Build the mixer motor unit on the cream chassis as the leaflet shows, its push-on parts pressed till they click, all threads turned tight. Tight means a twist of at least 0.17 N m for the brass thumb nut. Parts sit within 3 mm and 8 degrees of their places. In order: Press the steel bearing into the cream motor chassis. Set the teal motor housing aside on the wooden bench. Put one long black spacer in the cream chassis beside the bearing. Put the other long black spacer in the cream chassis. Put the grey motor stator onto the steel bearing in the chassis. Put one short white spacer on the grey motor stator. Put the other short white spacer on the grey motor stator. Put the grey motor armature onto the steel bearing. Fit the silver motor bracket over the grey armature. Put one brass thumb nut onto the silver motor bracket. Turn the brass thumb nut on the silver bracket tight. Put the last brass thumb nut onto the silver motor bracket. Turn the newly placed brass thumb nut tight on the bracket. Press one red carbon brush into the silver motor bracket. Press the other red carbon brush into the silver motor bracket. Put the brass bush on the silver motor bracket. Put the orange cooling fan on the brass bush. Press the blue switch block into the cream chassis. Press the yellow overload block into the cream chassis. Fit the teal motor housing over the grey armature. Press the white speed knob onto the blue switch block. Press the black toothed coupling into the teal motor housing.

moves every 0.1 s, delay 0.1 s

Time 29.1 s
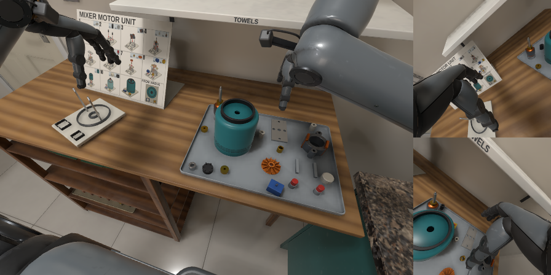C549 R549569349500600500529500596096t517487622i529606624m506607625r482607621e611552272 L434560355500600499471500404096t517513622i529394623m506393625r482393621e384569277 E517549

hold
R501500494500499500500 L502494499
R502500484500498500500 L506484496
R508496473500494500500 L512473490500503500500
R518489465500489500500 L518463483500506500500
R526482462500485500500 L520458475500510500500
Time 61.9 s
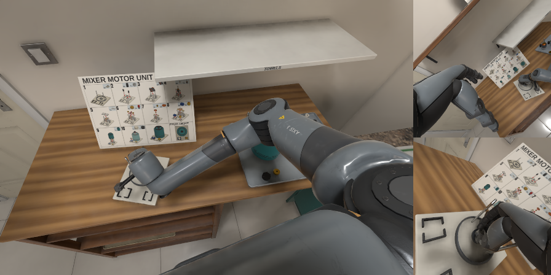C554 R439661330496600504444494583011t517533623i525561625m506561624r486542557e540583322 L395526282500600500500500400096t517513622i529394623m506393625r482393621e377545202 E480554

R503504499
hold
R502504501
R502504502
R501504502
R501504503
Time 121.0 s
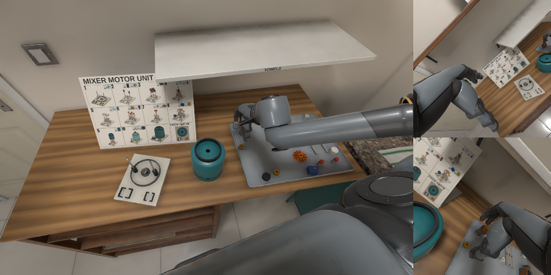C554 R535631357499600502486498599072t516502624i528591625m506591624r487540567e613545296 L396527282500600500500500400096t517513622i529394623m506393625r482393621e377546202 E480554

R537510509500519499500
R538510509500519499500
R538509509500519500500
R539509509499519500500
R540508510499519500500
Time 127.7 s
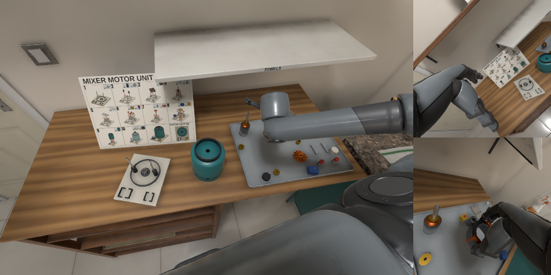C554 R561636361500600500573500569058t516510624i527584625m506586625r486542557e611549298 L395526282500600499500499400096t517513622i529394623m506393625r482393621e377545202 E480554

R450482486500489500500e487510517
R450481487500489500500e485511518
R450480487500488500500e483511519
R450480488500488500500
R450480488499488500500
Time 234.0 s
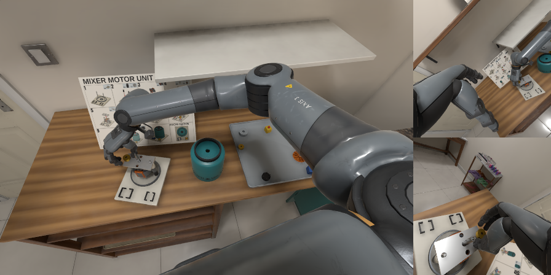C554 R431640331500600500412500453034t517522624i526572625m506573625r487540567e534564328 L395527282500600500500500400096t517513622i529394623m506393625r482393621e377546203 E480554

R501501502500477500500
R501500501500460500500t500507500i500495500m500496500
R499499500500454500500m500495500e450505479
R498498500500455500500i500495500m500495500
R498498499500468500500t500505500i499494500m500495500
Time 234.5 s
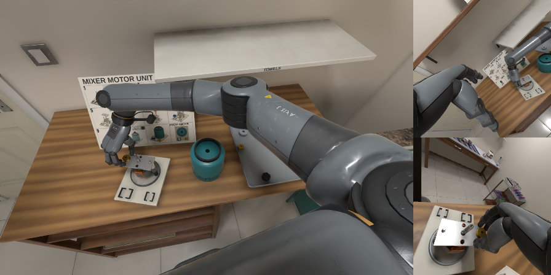C554 R431641331499600500450500414027t517525624i526569625m506569624r487540567e520568322 L395526282499600499500499400096t517513622i529394623m506393625r482393621e376546202 E480554

R500499498500486499500t500504500m500495500
Rt500501500i500499500m500500499
Rt500506498i500499499m500499499r500500498
R501500500500512500500t501512496i500496498m500497498r500500497
R499501499500528500500t501516495i500494498m500494498
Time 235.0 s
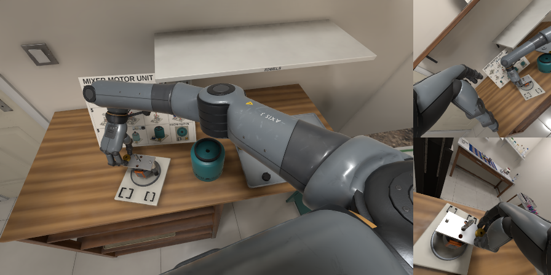C554 R431641331500600500467500406020t517528624i525565624m506566624r487540566e509567316 L395526282500600499500499400096t517513622i529394623m506393625r482393621e376546202 E480554

R500501499500539500500t501511497i500496499m500497499e554508524
R500500498500544500500t501502500i500499500m500501501r500500501
R500500498500544501500t501498501i500501501m500503501r500500502
R500500498500528501500t501497500i500502500m500504500
Rt501497500i500502500m500504500
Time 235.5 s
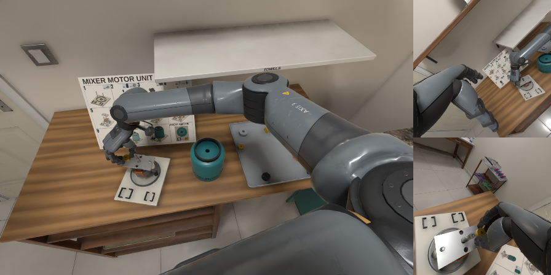C554 R431641331500600500413500450020t517528624i525565625m506565624r487540565e532569326 L395526282500600500500500400096t517513622i529394623m506393625r482393621e376546202 E480554

R498500500t500497500i500503500m500504500
Rt500494500i501506500m500505500
Rt500494500m500504501
hold
Rt500498500i500502500
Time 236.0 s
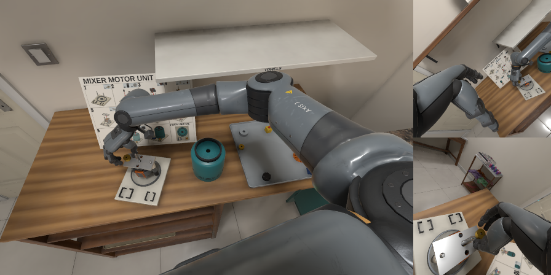C554 R431641331500600500412500453033t517521623i526571624m506572624r487540566e535568327 L396527282500600499500499400096t517513622i529394623m506393625r482393621e377546202 E480554

Rm500501500r500500501
R500500500500498500500
R500500501500483500500
R500500501500465500500t500502500i500499500m500498500
R500500500500457500500t500505500i499493500m500492500
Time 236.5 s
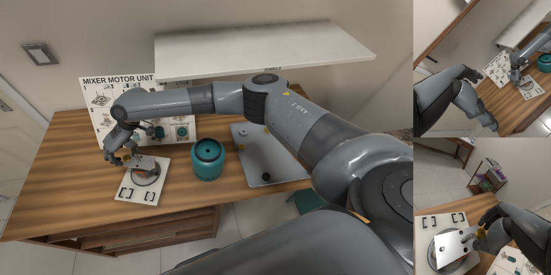C554 R431641331500600500421500439036t517520623i526573624m506573624r487540567e532569326 L395526282500600500500500400096t517513622i529394623m506393625r482393621e376546203 E480554

R499499500500457500500i499491500m500496500
R499499500500463499500t500504500i500496500m500496500
R500499498500478499500t500504500i500496500m500496500
Ri500501500
Rt499500500i500501500m500501500
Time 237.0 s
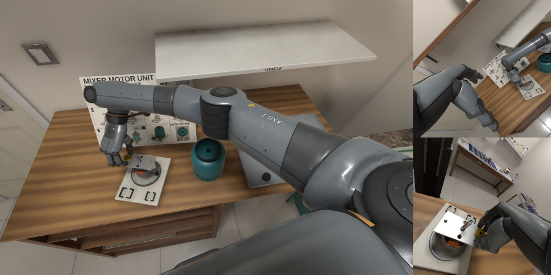C554 R431641331500600500469500405023t517526624i525565624m506565624r487540567e511569316 L396527282500600500500500400096t517513622i529394623m506393625r482393621e377546203 E480554

R501500501500505500500t500504499i500499500m500500499r500500499
R500500501500520500500t501510498i500495499m500497499r500500497e529501517
R500501500500535500500t502517496i499491498m500492498
R501501499500542500500t501513496i499493498m500495498
R501500499500546500500t501504499i500500499m500503500r500500501e548494519
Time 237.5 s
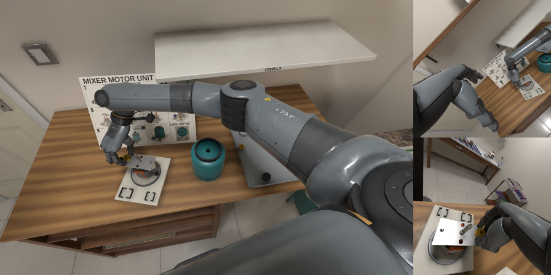C554 R431641331500600501438501422017t516529623i525564624m506561623r487540564e521570322 L395527282500600500500500400096t517513622i529394623m506393625r482393621e377546202 E480554

R501500498499537501500t501494500i501506500m500509501r500500502
R500500498499518501500t501491501i501508501m500510502
R499500498t501490501i501508501m500509501r500500502
Rt500494500i500504500m500504500r500500501
R500500501501490500500t500498500
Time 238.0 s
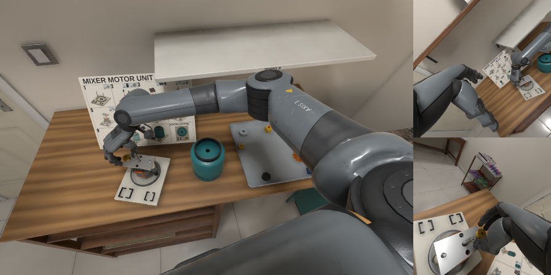C554 R431640331500600500412500453035t517521623i526573625m506573625r487540567e534567327 L395526282500600500500500400096t517513622i529394623m506393625r482393621e377546203 E480554

R501500502500471500500
R500500501500458500500t500506500i500495500m500495500
R499499500500456500500i499491500m500491500
R498499500500459500500i500496500m500496500
R499499499499472500500t500504500i500495500m500496500
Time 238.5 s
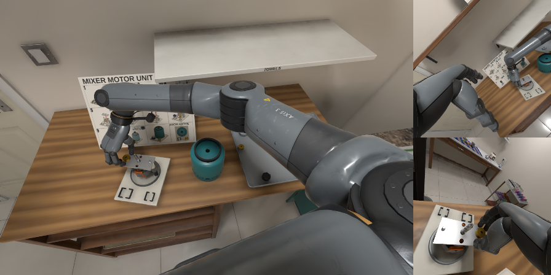C554 R431641331500600500452500412026t517525623i525567625m506567624r487540567e520570321 L395526282499600499500499400096t517513622i529394623m506393625r482393621e377546202 E480554

R500499498500488499500t500503500i500499500m500497500
R502499500t500499500i500501500m500499500
R502499500500501500500t500503500i500499500r500500499
R501500501500514500500t501508498i500496499m500498499r500500497e521500513
R500501501500530500500t502516496i499491498m500493498
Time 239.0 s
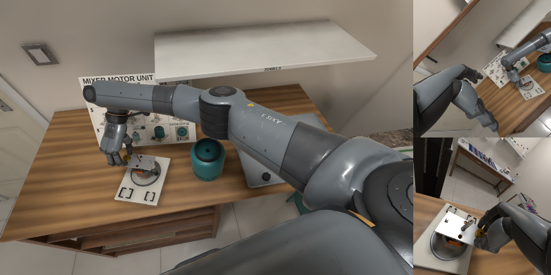C554 R430640331500600500466500406022t517527623i525566625m506565624r487540566e509569316 L395526282500600499500499400096t517513622i529394623m506393625r482393621e376546202 E480554

R501501500500539500500t502515496
R501500498500544500500t501508498i500497499m500499499e550496521
R501500498500543500500t501498500i500504500m500507501r500500502
R500500498499526501500t501492501i501508500m500511501r500500503
R499500497499509501500t501490501i501508500m500511501
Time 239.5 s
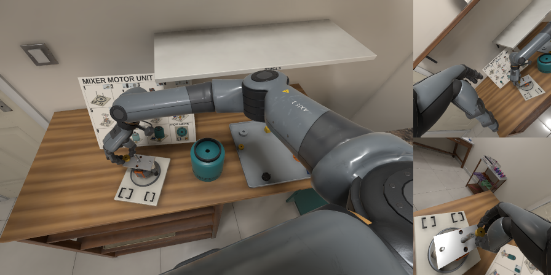C554 R431641331501600500413501451020t516529623i525566624m506565624r487540565e532567326 L395526282500600499500499400096t517513622i529394623m506393625r482393621e376546202 E480554

Rt501492501m500507501
R500500501501495500500t500496500i500502500m500502500
R501500502501478500500t500499500
R500500501500462500500t500506500i500497500m500497500
R499500500499457500500i499492500m500491500
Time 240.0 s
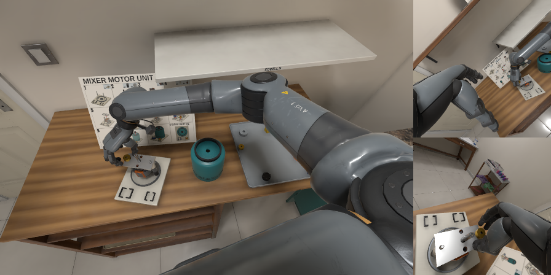C554 R431641331500600501423500436036t517520624i526573624m506573624r487540567e531568326 L395526282500600500500500400096t517513622i529394623m506393625r482393621e376546203 E480554

R498499500500457500500i499491500m500496500
R499499499500466500500t500505500i500496500m500495500
R500498498500482499500t500504500i500497500m500496500
Rt500499500i500501500m500499500
Rt500505498i500497499m500499499r500500499
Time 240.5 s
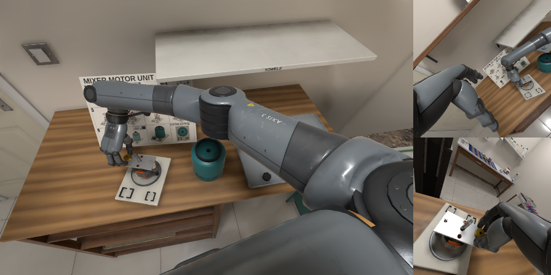C554 R431641331500600500469500405022t517526624i525565624m506565625r487540567e510569316 L396527282500600500500500400096t517513622i529394623m506393625r482393621e377546203 E480554

R501500501500508500500t501512496i500495498m500497498r500500497e511498508
R500501501500524500500t501517495i499492498m500494497
R500501500500536500500t501513496i499494498m500495498
R501500499500542500500t501505499i500497499m500500501r500500501
R501500499500545500500t501498501i500500499m500503501r500500502e547490518
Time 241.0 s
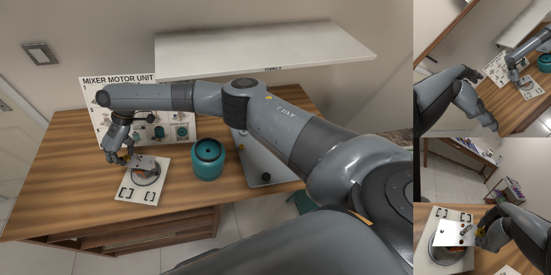C554 R431641331501600500436500424017t516530622i525564624m506562622r487540564e521569322 L395526282500600500500500400096t517513622i529394623m506393625r482393621e377546202 E480554

R500500498500534501500t501497501i500501500m500504501
R499500498500515501500t501496500i500501500m500504500
Rt501497500i500502500m500504500
R499500500t500496500i500504500m500504500
Rt500495501i500505501m500505501
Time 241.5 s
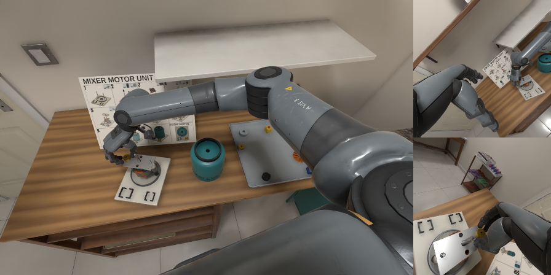C554 R431641331500600500411500454025t517525623i525567624m506567623r487540566e534566328 L396527282500600500500500400096t517513622i529394623m506393625r482393621e377546203 E480554

Rt500496500i500505501m500504501
Rm500503501r500500501
R500500500500496500500t500499500i500502500
R500500500500479500500m500501500
R500500500500462500500t500504500i500497500m500497500
